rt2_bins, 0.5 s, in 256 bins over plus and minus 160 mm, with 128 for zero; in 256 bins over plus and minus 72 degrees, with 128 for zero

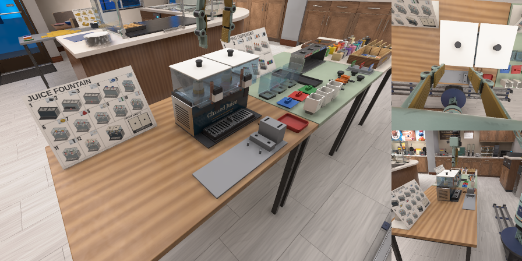R 782 -372 405, 2 -1 -100, -49 -87 0, 80. Base. Camera 518 269 558, 39 -69 -61, -89 -45 -6

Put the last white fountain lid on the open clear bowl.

0 101 141 142 129 128 128 139 128 128 128
